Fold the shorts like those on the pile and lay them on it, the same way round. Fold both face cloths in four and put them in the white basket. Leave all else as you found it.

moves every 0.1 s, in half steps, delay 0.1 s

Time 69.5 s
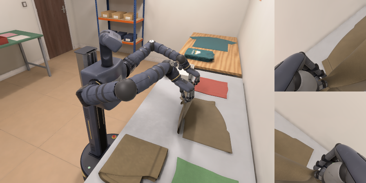C533 R572641448513599494590486459000t514538625i523551626m503551624r488547622l472549610e490597399 L612669537513599494410514540001t516465625i522449626m503449625r487452622l472451609e532621612

R469500515 L469500515 B517500500
R469498515 L469500515 B517500500
R471498516 L469500515 B518500500
R469500515 L471500516 B518500500
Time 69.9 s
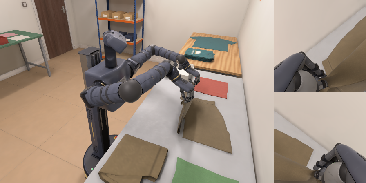C533 R572641448513599494590486459000t514538625i523551626m503551624r488547622l472549610e495596395 L612670537513599494410514540001t516465625i522449626m503449625r487452622l472451609e534632614

R469500515 L469500515 B517500500
R469500515 L469500515 B517500500
R468498516e490486502 L468498516 B517500500
R469498515 L469498515 B517500500
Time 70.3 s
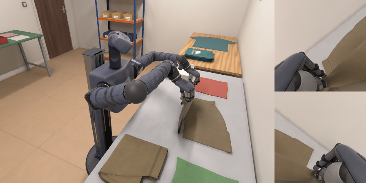C533 R572641448513599494590486459000t514538625i523551626m503551624r488547622l472549610e500594392 L612670537513599494410514540001t516465625i522449626m503449625r487452622l472451609e537647612

R471500513 L471500513 B517500500
R471500513 L471500513 B517500500
R471500513 L471500516 B517500500
R471498513 L471500516 B517500500
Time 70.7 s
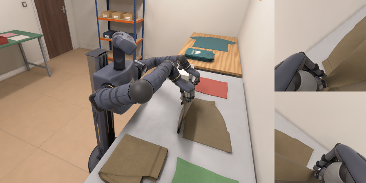C533 R572641448513599494590486459000t514538625i523551626m503551624r488547622l472549610e506592389 L612670537513599494410514541001t516465625i522449626m503449625r487452622l472451609e540658609

R472498515 L472500515 B516500501
R472500515 L473500513 B515500501
R472500515 L473500513 B515500500
R473500513 L473498513 B515500500
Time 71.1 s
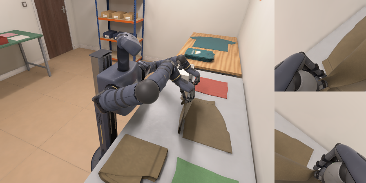C533 R572641448513599494590486460000t514538625i523551626m503551624r488547622l472549610e511591387 L612670537513599494410514540001t516465625i522449626m503449625r487452622l472451609e541666605

R476500510 L475498512 B514500500
R476498510 L476500510e483516500 B513500500
R475498512e493488507 L476500510 B513500500
R478500512e494488506 L478500512 B512500500
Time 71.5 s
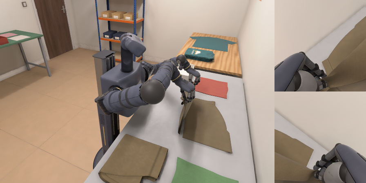C533 R572641448513599494590486459000t514538625i523551626m503551624r488547622l472549610e516589385 L612670537513599494410514541001t516465625i522449626m503449625r487452622l472451609e543670602

R480500509 L479500510 B512500500
R480500509 L482500510 B511500500
R480500509 L483498509 B510500500
R483498509 L483498509 B509500500
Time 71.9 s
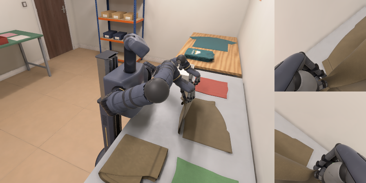C533 R572642448513599494590486460000t514538625i523551626m503551624r488547622l472549610e520587384 L612670537513599494410514541001t516465625i522449626m503449625r487452622l472451609e544674599

R483498509 L485500507 B509500500
R485500507 L486500506 B508500500
R487500504 L487500504 B507500500
R490498504 L487500504 B507500500
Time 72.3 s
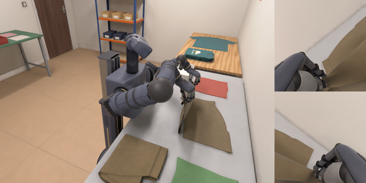C533 R573642448513599494590486460000t514538625i523551626m503551624r488547622l472549610e523586383 L612670537513599494410514541001t516465625i522449626m503449625r487452622l472451609e545677597

R490498504 L489498506 B506500500
R490500504 L493500504 B505500500
R493500504 L494500503 B503500500
R494498503 L494498503 B503500500
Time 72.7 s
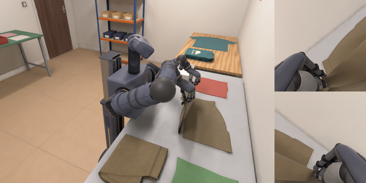C533 R573642448512599494590486460000t514538625i523551626m503551624r488547622l472549610e525586383 L613670537513599494410514541001t516465625i522449626m503449625r487452622l472451609e546678595

L494498503
R497500500
hold
hold
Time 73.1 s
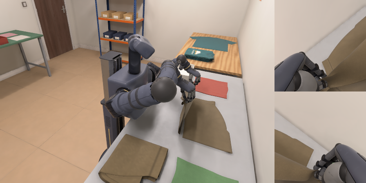C533 R573641448513599494590486460000t514538625i523551626m503551625r488547622l472549610e525586383 L612670537513599494410514541001t516465625i522449626m503449625r487452622l472451609e546678595

hold
hold
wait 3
R524500487504500507500 L510494496504500507500
R549500472506500514500 L524492490506500514500
